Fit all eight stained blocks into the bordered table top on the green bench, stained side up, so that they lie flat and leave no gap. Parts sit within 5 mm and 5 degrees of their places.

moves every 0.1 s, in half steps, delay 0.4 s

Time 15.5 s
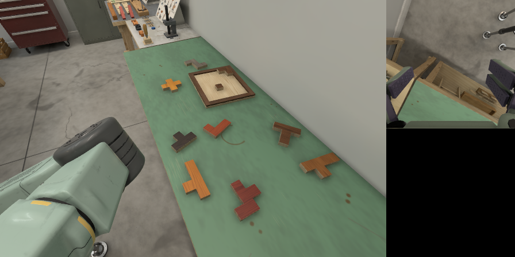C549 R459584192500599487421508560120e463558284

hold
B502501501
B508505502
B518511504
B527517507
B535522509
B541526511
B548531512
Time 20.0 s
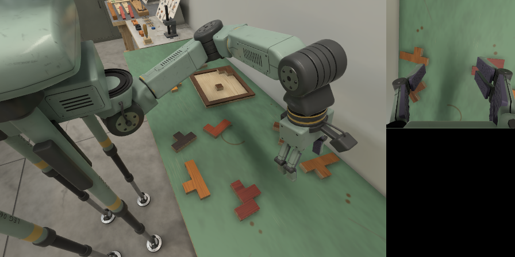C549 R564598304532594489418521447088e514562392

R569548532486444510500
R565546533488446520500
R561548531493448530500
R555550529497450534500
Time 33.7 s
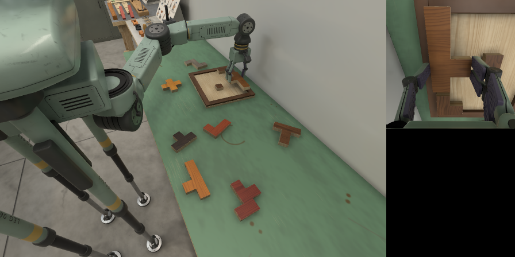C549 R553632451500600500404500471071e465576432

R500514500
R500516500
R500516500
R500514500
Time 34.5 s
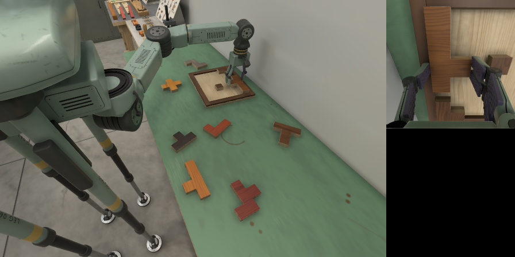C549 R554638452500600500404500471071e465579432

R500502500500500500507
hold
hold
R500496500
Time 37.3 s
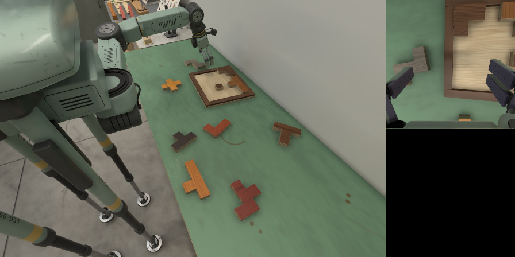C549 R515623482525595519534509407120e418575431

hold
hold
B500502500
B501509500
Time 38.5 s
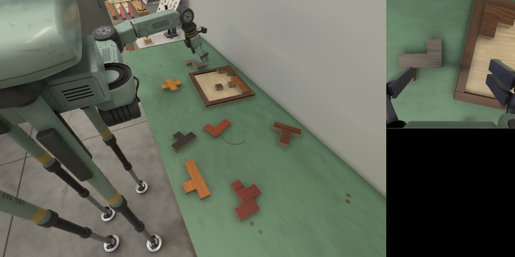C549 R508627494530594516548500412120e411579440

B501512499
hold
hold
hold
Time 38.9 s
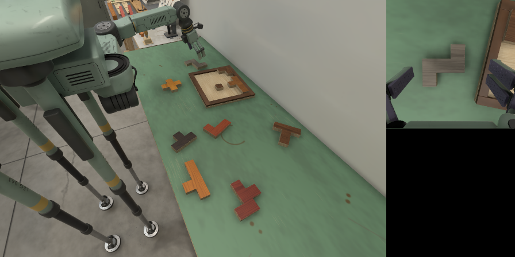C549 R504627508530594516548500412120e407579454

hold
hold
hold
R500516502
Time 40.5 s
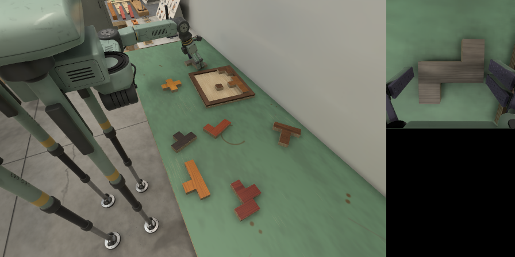C549 R503646512530594516548500412120e406588458

R500500500500500500460
R500500500500500500460
R500500500500500500460
R500500500500500500490
R500500500500500500490
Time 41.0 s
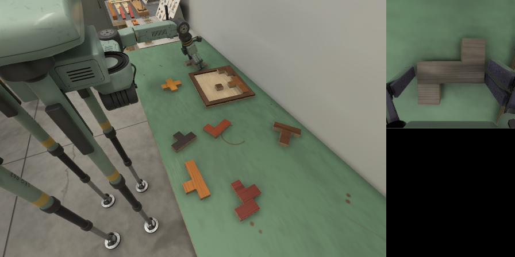C549 R503646511530594517548500412115e405588457

R500500500500500500490
hold
hold
hold
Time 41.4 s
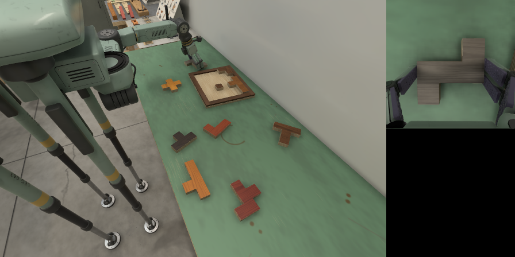C549 R503646512530594517548500412107e405588457

hold
R500482500
R502462498
R506438490
R513424476502502502500
R529424449510502510500
R546436425520502516500
R558460405520504516500
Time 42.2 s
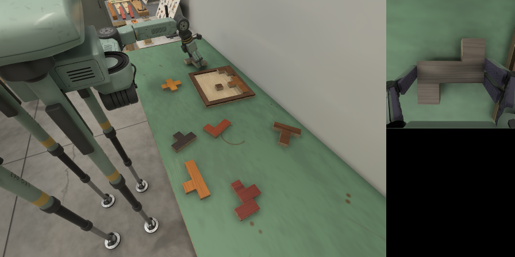C549 R503641511530594517548500412107e406586457

R564482395514508512500
R564496391504510506500
R564500391498510500500
R565498388494512496500
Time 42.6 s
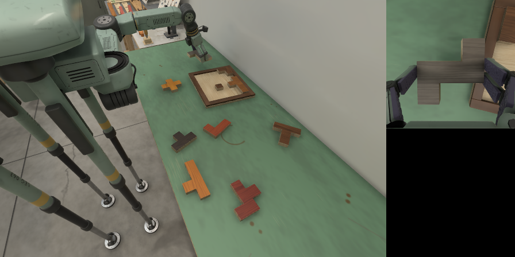C549 R510627500523594526546512412107e408575457

R564500391492512494500
R566506390486514490500
R562512397480514486500
R552528413482512486500
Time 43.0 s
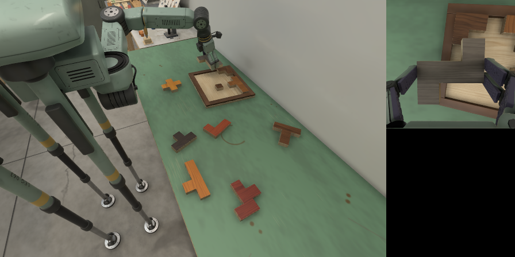C549 R523626477522594527540517410107e418567457

R540542433488510490500
R523546461494506496500
R512538482
R502522494
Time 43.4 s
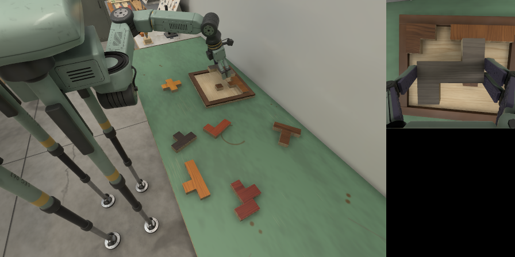C549 R536627455531594515532504405107e427569459

R500508498
hold
hold
R500504500
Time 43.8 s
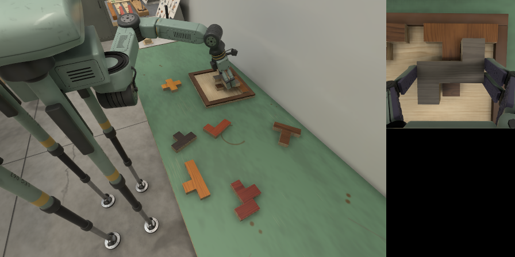C549 R541636448534594510529500404107e432575461

R500508500e500510502
R500510500e500512502
R500510500
R500512500
R500514500
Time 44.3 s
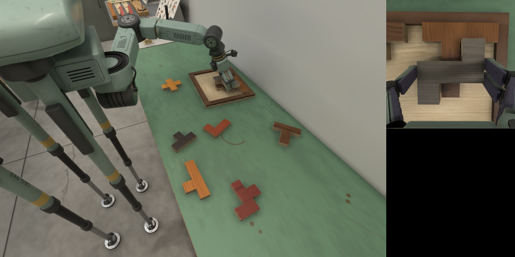C549 R541637447534594510529500404107e432576461

R500516500
R500516500
R500514500
R500510500
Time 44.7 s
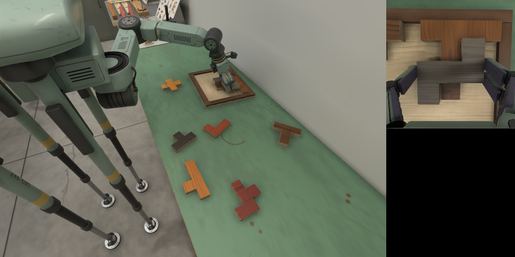C549 R541639447534594510529500404107e432578461

hold
hold
R500500500500500498510
R500500500500500498507
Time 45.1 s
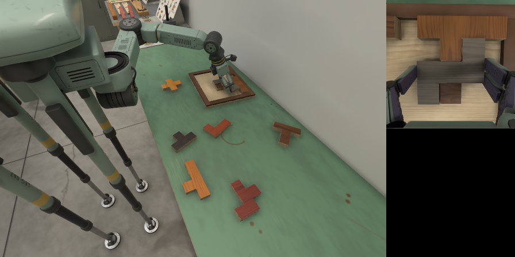C549 R541642448534594510529500404107e432579461

hold
hold
R500498500
R500480500
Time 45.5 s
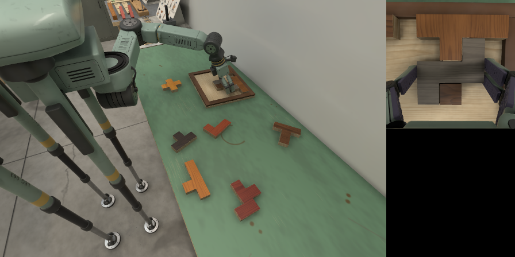C549 R541643447534593511529500404108e432579461

R496460502500500502506
R480436504500500504500
R458424505500498506500
R420438508508494512500
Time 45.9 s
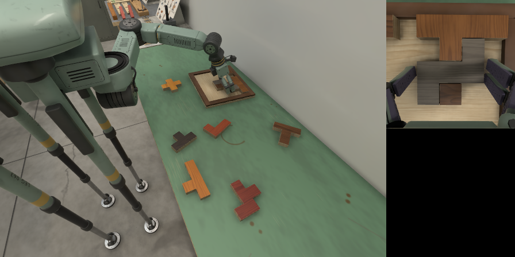C549 R541643447534593510529500404114e432580461

R384460515516492518500
R364484517512490520500
R358496515504490518500
R360502515494492516500
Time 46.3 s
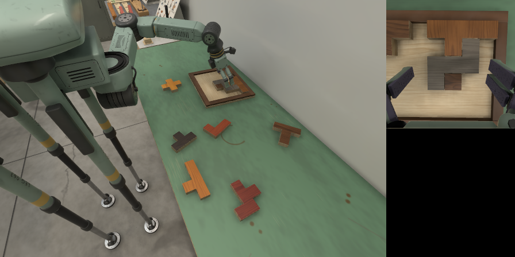C549 R537631448532594511530501404120e428573460

R358504515488494518500
R356504515482494518500
R360508513478494518500
R376518511476494519500
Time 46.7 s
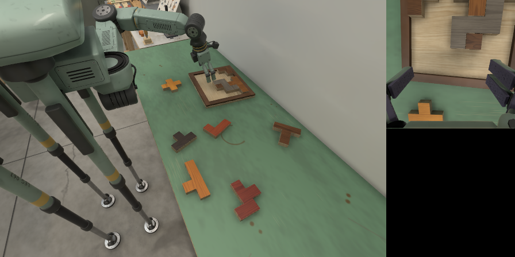C549 R511626451521596520535512407120e409565454

R396530508478494516500
R432538506486496512500
R464538503
R486526502498500504500
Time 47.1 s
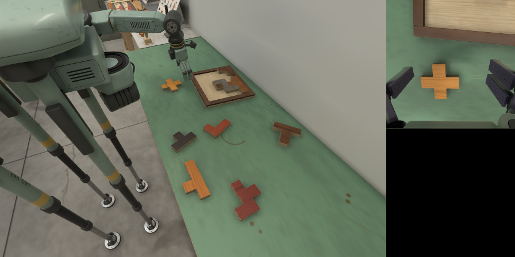C549 R483626454509599510537506407120e387567444

hold
hold
hold
R500514500
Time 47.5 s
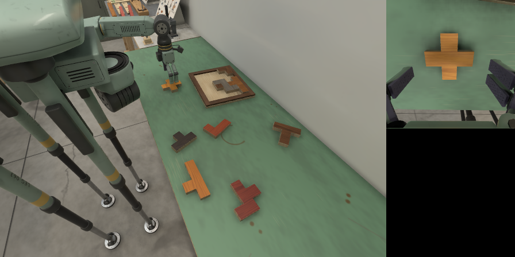C549 R467633455501600500540500408120e377571439

R500530500500500502500
R500542500e500522508
R500546500e500526508
R500536500e496522504
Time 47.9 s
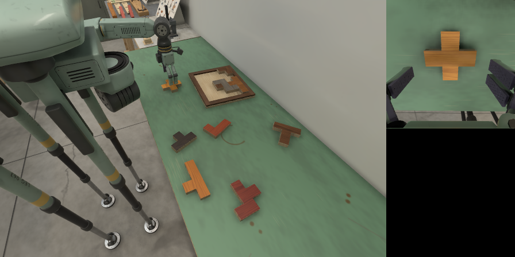C549 R467634455501600500540500408120e377572439

R500526500
R500512500
R500504500
hold
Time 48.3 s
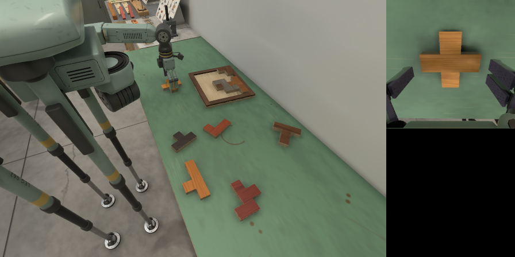C549 R467642455500600500540500408120e378575440

R500500500502500500460
R500500500500500500460
R500500500500500500460
R500500500500500500460
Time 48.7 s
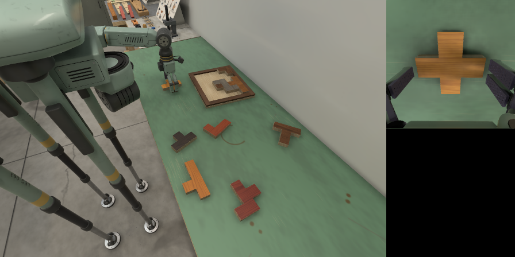C549 R467645455500600500540500408120e378577441

R500500500500500500460
R500500500500500500490
R500500500500500500490
R500500500500500500490
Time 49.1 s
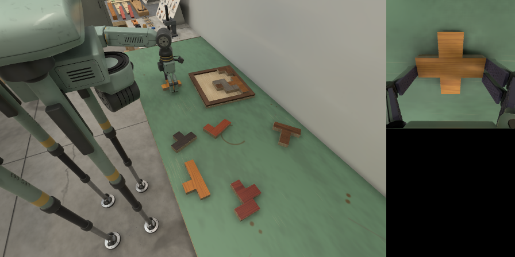C549 R467645455500600500540500408107e378577441

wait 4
R502480500
R506458500500504500500
R520434504502514500500
R538422507504524498500
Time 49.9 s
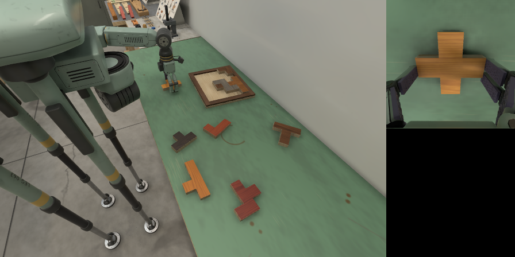C549 R467645455500600500540500408107e378577441

R562430513512538496500
R578446516520548492500
R586470516528552489500
R588486516530554487500
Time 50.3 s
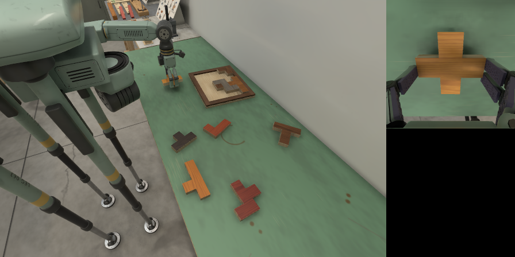C549 R469635456500600501534501406107e379574441

R590496516528556491500
R592500518522558496500
R598500518518560500500
R600500518516560504500
